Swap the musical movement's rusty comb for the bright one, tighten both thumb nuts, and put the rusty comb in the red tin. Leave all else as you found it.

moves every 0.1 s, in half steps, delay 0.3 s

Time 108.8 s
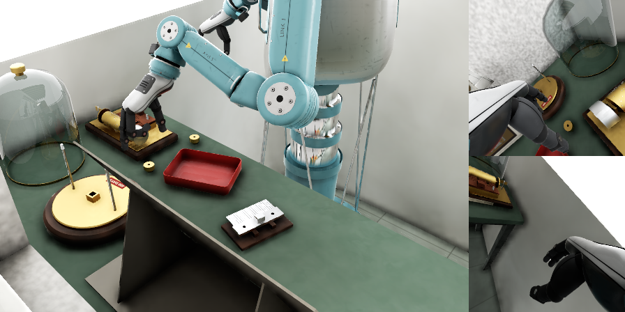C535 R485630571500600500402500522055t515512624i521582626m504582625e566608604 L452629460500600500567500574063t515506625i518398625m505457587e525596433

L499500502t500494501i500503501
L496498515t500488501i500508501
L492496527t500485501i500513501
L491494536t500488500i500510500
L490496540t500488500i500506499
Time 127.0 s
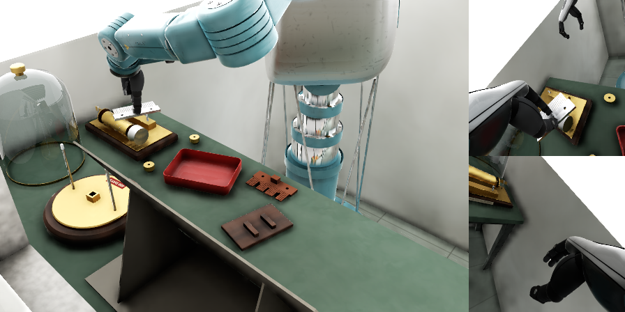C535 R486630572500600500402500522055t515512624i521582626m504582625e566608604 L445621478501600499542499409002t516466623i516443625m507455562e502552409

L490508543500414503500e523634560
L490510547500398503500
L488510553499390502500
L486510555499388502500
L489514554499390502500
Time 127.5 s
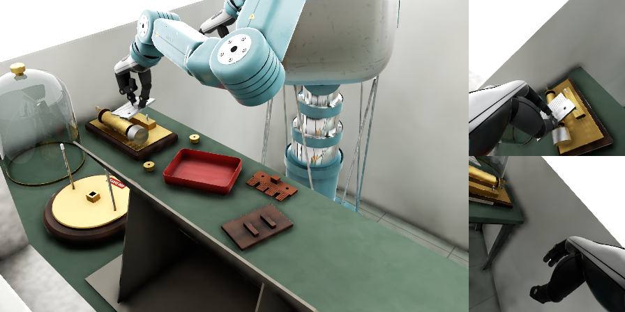C535 R486630572500600500402500522055t515512624i521582626m504582625e566608604 L444624489501600500591499459002t516466623i516443625m507455562e506571416

L493518552499392502500e475568666
L496524545497406500500e480540640
L498528533498426499500e488520606
L500522517498458499500
hold
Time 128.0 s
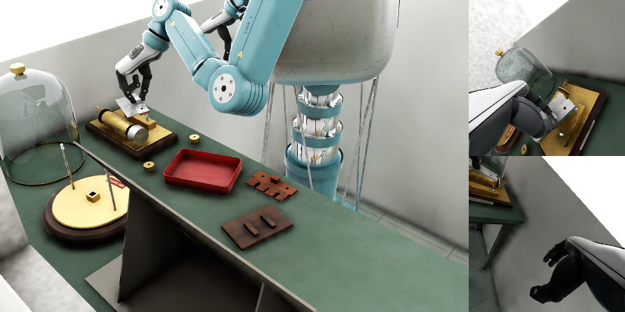C535 R486630572500600500402500522055t515512624i521582626m504582625e566608604 L441628502500600501585500553002t516466623i516443625m507455562e503600453

L500500500499498502500
hold
hold
L499500502492504507500t502478492
L499500502486506512500
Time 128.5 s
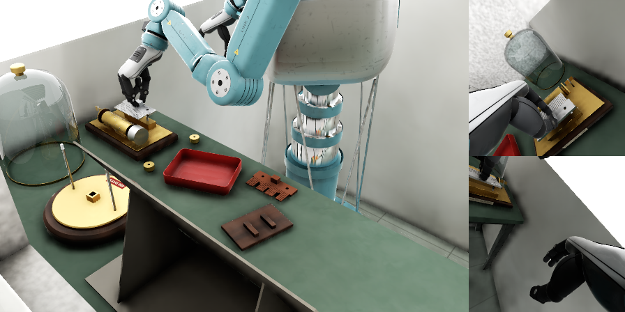C535 R486630572500600500402500522055t515512624i521582626m504582625e566608604 L440631505500600500568500573002t516466623i516443625m507455562e501603468

L499502502
L500504500
L500506500
L500508500
L500508500
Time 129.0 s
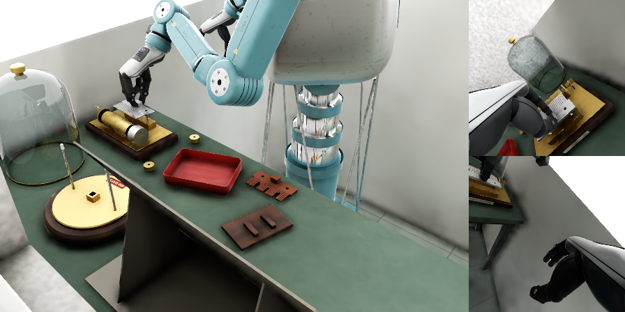C535 R486630572500600500402500522055t515512624i521582626m504582625e566608604 L440632505494600494570509571002t516466624i516444625m507455562e501603468

L502508501
hold
L500500500
hold
hold
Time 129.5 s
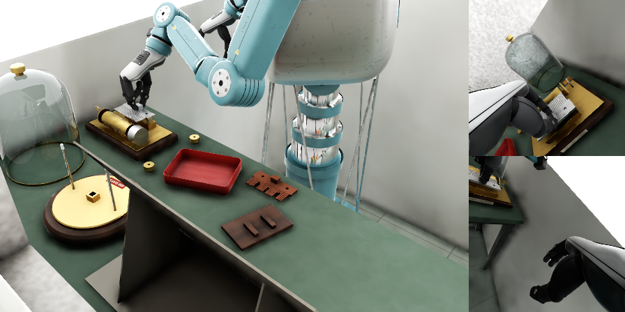C535 R486630572500600500402500522055t515512624i521582626m504582625e566608604 L440634505494600494570508571002t516466624i516444625m507455562e502603468

L500498500499500502500
L500500500
L500506500
L500514500
L500514500
L500512500
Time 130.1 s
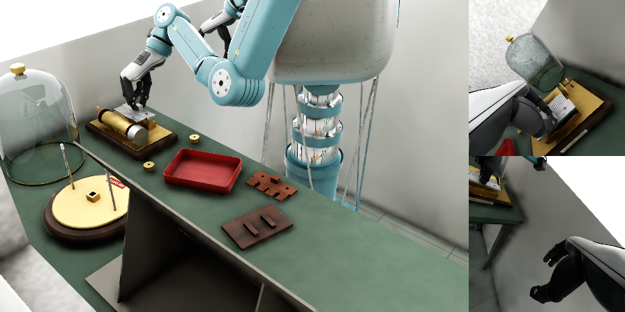C535 R486630572500600500402500522055t515512624i521582626m504582625e566608604 L440634505494600493570509571002t516466624i516444625m507455562e502603468

L500508500
hold
hold
Lt501482494i504520492
Lt500494499i501507498
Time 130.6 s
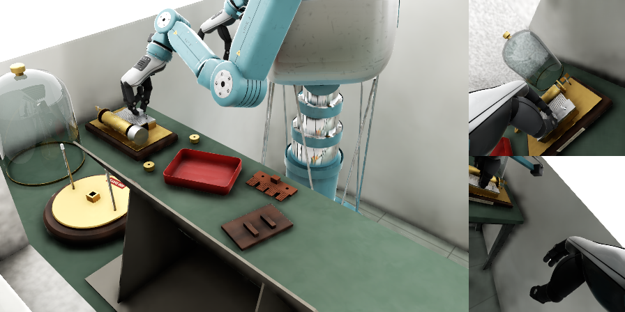C535 R486630572500600500402500522055t515512624i521582626m504582625e566608604 L440638505494600493570509571002t516466624i516444625m507455562e503604468

L500498500t500501500i500499500
L500496500501500498500t500501500
L500486500508500493500t500502499i500499499
L498474499512500487500t500502500i500498500
L500464497510500490500t500505500i499493500m500500502
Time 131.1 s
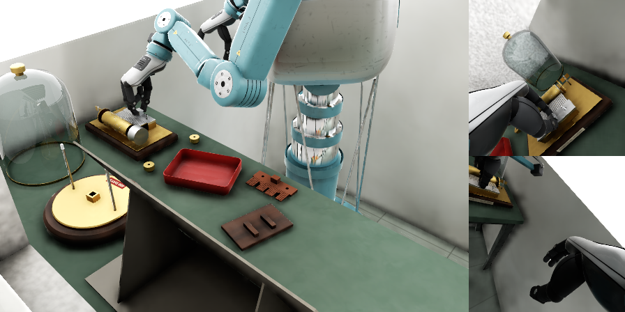C535 R486630572500600500402500522055t515512624i521582626m504582625e566608604 L440637505494600493570509571005t515468624i516442626m507455562e503604468

L500460500t500504500i499493500e494498508
L500474500m500500505e500502510
L500490500m500503506
Lt500500501i500499500m499501507
hold
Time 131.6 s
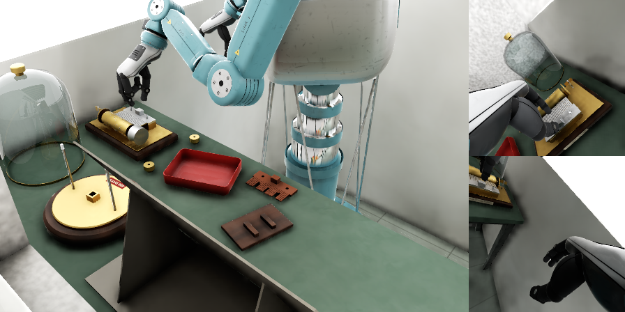C535 R486630572500600500402500522055t515512624i521582626m504582625e566608604 L440630505500600500570500572013t515473624i515435625m507455564e502603468

Lm500499504
Lt500501500i500498501
Lt500509501i500489502m499500512
Lt500523502i502476502m498486535
Lt500533500i506469499m497459548
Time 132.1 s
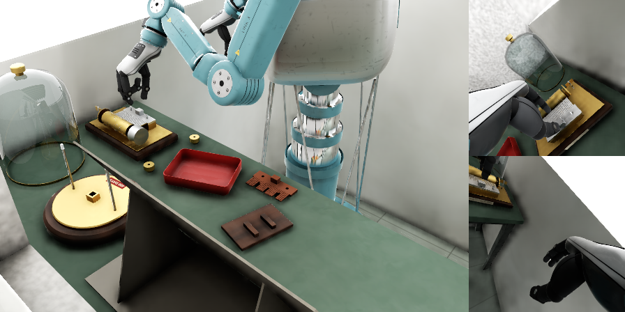C535 R486630572500600500402500522055t515512624i521582626m504582625e566608604 L440629505500600500570500572013t515473625i515433625m506457573e502603469

Lt500529497i506475497m499446538
Li506485496m502453515
Lt500508498i504494498m503473501
Lm502488499
hold
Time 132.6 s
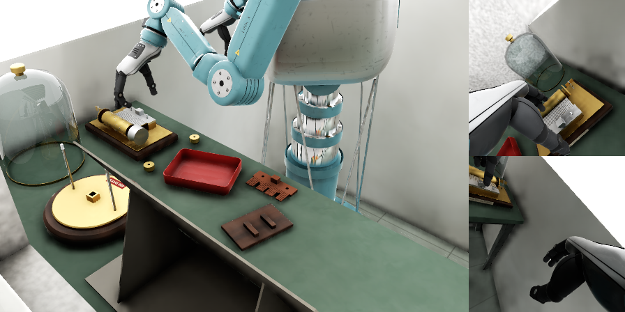C535 R486630572500600500402500522055t515512624i521582626m504582625e566608604 L440629505500600500570500572088t515508624i521398626m504412626e502603469

L502500491t500495501i500504500m500508500
L505500476t500489501i500509500m500512500
L510502463t500488501i500508499m500512500
L514502455t500487500i500505498m500511500
L514502448t500488500i500507499m500512500
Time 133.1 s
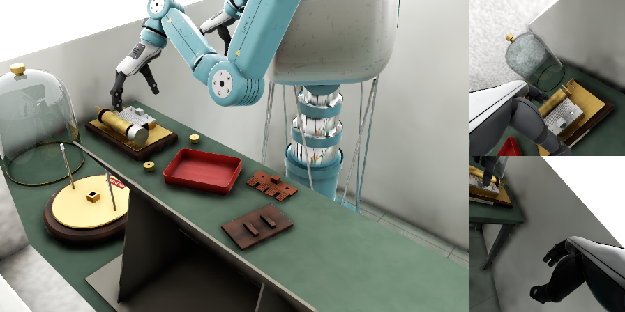C535 R486630572500600500402500522055t515512624i521582626m504582625e566608604 L440629503500600500570500572094t515509624i523402627m506399625e502603468

L514502441t500488500i500512500m500512500
L514502438500498500500t500488500i500513500m500512500
L515500436t500489500i500512500m500512500
L517500438t500490500i500506500m500505500e526488445
L517502438t500498500i500505500m500505500e528484443
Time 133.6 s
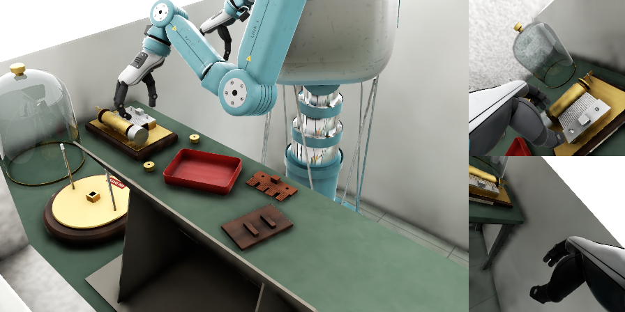C535 R486630572500600500402500522055t515512624i521582626m504582625e566608604 L444630490500600500570500572057t515489624i523417625m506418625e508603458

L517504438498498499500t500498500i500504500
L517506438t500498500i500502500
L516510439500498500500t501489498i500505499m500506498
L514516445t500498500i500501500m500501500
L512524454m500499500
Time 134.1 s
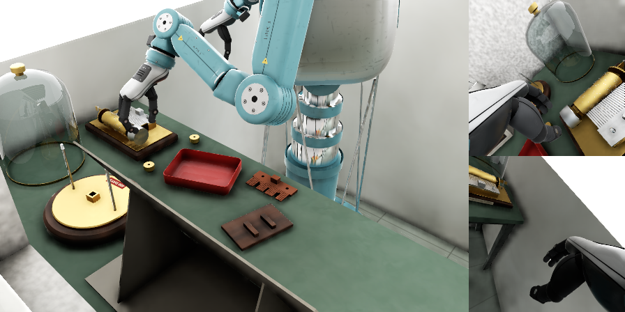C535 R486630572500600500402500522055t515512624i521582626m504582625e566608604 L448630474500600500569500573037t515480625i523428625m506428625e516600444

L509536464m500497501
L505542476
L504540485500498500500t500501500e512496494
L503534492
L502532497
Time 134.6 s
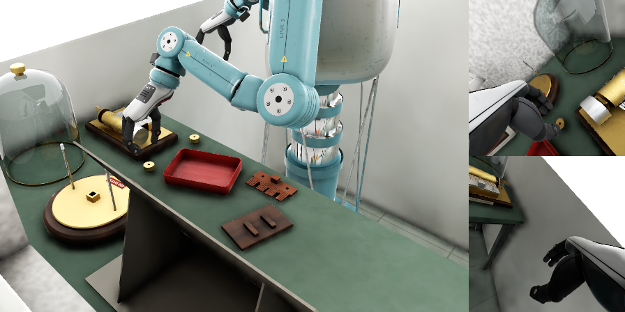C535 R486630572500600500402500522055t515512624i521582626m504582625e566608604 L452637462500600500568500573033t515477624i523429625m506429625e525596434

L500524500
hold
hold
hold
hold
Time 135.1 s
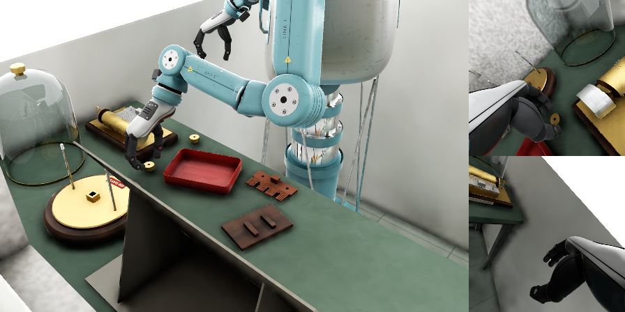C535 R486630572500600500402500522055t515512624i521582626m504582625e566608604 L452645460500600500568500574033t515477624i523429625m506429625e528596434

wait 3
L500508500t500495500i500505500m500505500
L501516498
L501518498t500495500i500505500m500505500
L500514500t500495500i500505500m500505500
L500510500t500496500i500505500m500505500
Lt500501500i500505500m500506500
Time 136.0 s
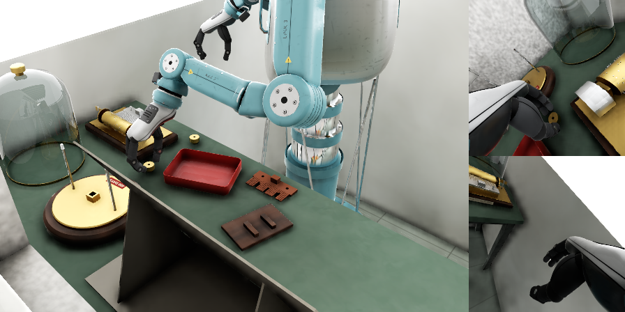C535 R486630572500600500402500522055t515512624i521582626m504582625e566608604 L452647460500600500568500574025t515473624i523434625m506433625e528597434

Li500499500m500506500
Lt500498499i500502499m500501499
L500502503t501489497i500504498m500502498
Lt501483496i499508498m500504497
Lt501486497i499506499
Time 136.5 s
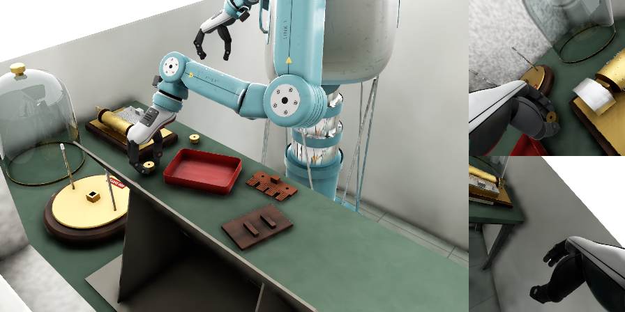C535 R486630572500600500402500522055t515512624i521582626m504582625e566608604 L452648460500600500568500574020t515473625i524437626m506440626e529597435

Lt501486496i499508498m500506498
hold
L500498500
L500482500t502487496
L500460500
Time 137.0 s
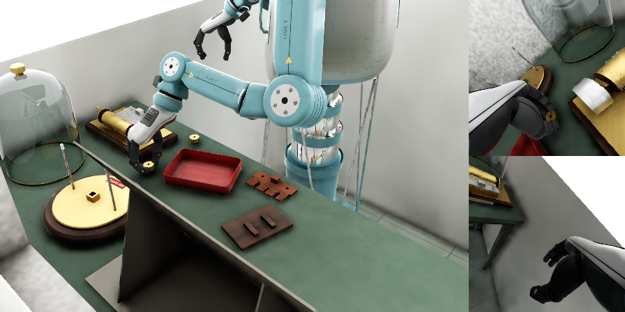C535 R486630572500600500402500522055t515512624i521582626m504582625e566608604 L452648460500600500568500574016t515470624i524438626m507439625e529597435

L499434502e484490488
L497416508499498502500e472492494
L488422533t502486496i498509497
L479442562498496499500t503484495i498510497m499507497
L469468584t503482494m499508496
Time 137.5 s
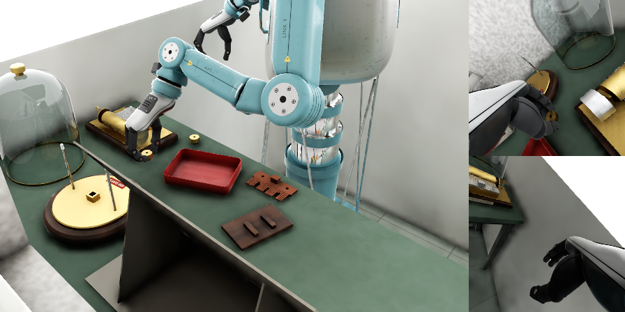C535 R486630572500600500402500522055t515512624i521582626m504582625e566608604 L452638460500600500568500574016t515470624i525438626m507439625e527596434

L466488595501496498500
L467498598t503481494i497511496
L467500598500498500500e458522603
L466500599500498500500e469520614
L467500598500498500500e473510610
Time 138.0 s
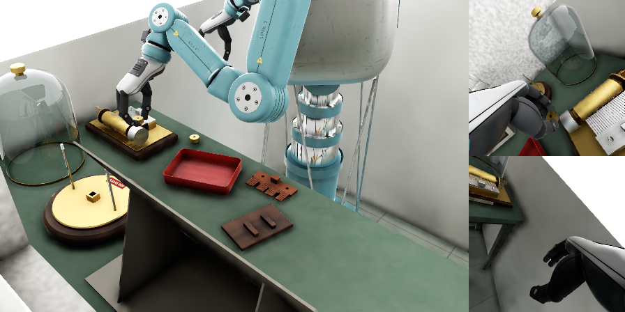C535 R486630572500600500402500522055t515512624i521582626m504582625e566608604 L445628479500600500565500576016t516469624i525438626m506440625e513601447

L468504589
L471508578502498501500
L481518556502498501500
L490526533
L496520512
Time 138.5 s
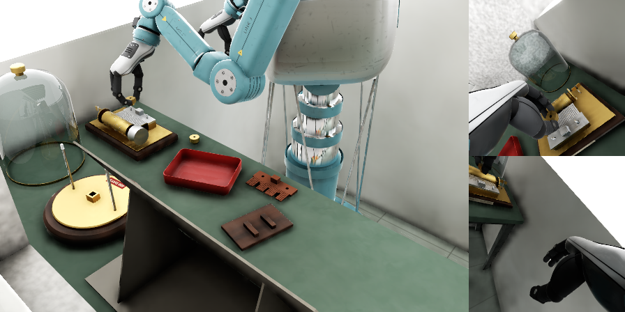C535 R486630572500600500402500522055t515512624i521582626m504582625e566608604 L436628504501600499564500577016t516469624i523437625m506440625e503604474

hold
hold
hold
L501502498
hold
L500504500
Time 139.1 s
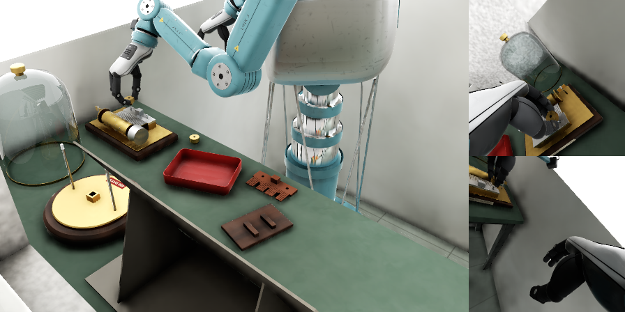C535 R486630572500600500402500522055t515512624i521582626m504582625e566608604 L434632510500600500563500578016t516469624i523437625m506440625e501603481

L500506500
L500508500
L500508500t501481494i499512496m500507497
L500506500500498500500
hold
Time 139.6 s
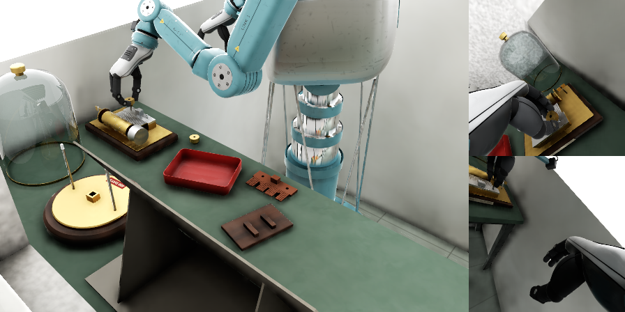C535 R486630572500600500402500522055t515512624i521582626m504582625e566608604 L434633510500600500563500577016t516469624i523437625m506440625e501604480

hold
hold
L500504500
L501510498500508500500
L501510498500546500500
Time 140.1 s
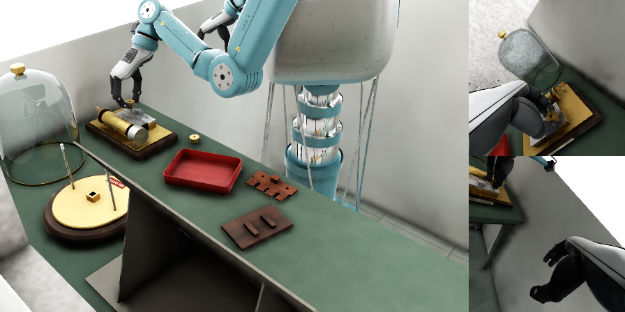C535 R486630572500600500402500522055t515512624i521582626m504582625e566608604 L434634510500600500563500578016t515469624i524438625m507440625e502604481

L498504499500586500500e510500403
L498502499500608500500
L500502500500612500500
L500502500500612500500
L500502500501614498500t503481494e476446385
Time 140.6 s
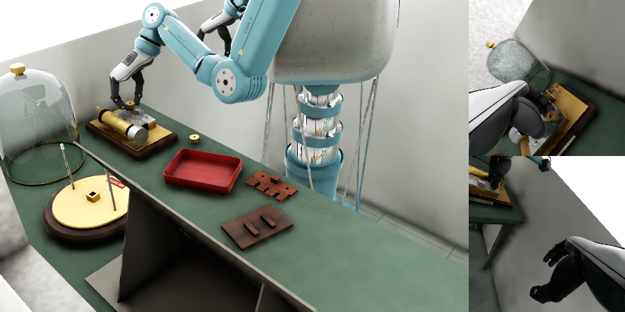C535 R486630572500600500402500522055t515512624i521582626m504582625e566608604 L434636510500600500584500555016t515470624i524438625m507440625e503604471

L500502500501614498500
L502502501501612498500
L502502501501608498500
L502502501501604498500
L503502500501602498500e433434490
